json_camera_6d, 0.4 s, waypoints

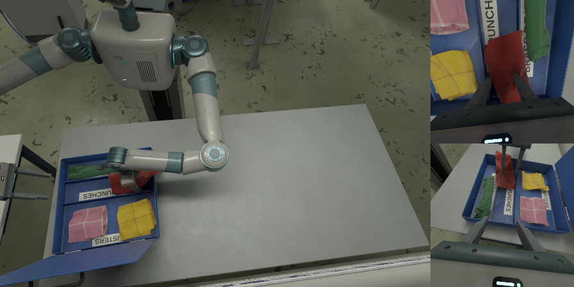R -679 172 1059, 60 25 76, 18 88 -44, 80. L -351 168 1163, -3 45 89, -25 -87 43, 64. Base. Camera 2045, 4 -45 -89
{"right": {"position": [-0.679, 0.172, 1.059], "rotation": [0.777, -0.398, -0.488, 0.178, 0.882, -0.436], "gripper": 0.080}, "left": {"position": [-0.351, 0.168, 1.163], "rotation": [-0.969, 0.206, -0.138, -0.247, -0.869, 0.429], "gripper": 0.064}, "base": [0.000, 0.000, 0.000]}

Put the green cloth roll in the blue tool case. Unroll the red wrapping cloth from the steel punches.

{"right": {"position": [-0.679, 0.172, 1.059], "rotation": [0.776, -0.398, -0.488, 0.178, 0.882, -0.436], "gripper": 0.080}, "left": {"position": [-0.351, 0.175, 1.178], "rotation": [-0.969, 0.206, -0.139, -0.247, -0.869, 0.430], "gripper": 0.064}, "base": [0.000, 0.000, 0.000]}
